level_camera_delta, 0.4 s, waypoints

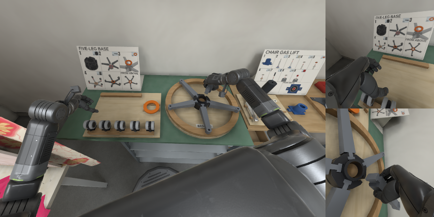R 314 536 553, 26 91 33, -79 1 61, 27, tips 15 26 124, 21 69 126, 4 68 126, -13 67 122, -28 61 109. L -363 481 359, 34 89 30, 64 1 -77, 60, tips 15 -9 124, 21 -85 126, 4 -84 125, -12 -85 122, -28 -87 109. Base. Head -20 54. Camera 649, 0 81 58, 100 0 0

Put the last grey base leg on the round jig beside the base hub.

R501512500501501499485t501543479i499473490m501486495r501492498l500501500 L499500500500500500501t500500500i500499500m500500500r500500500 B500500500
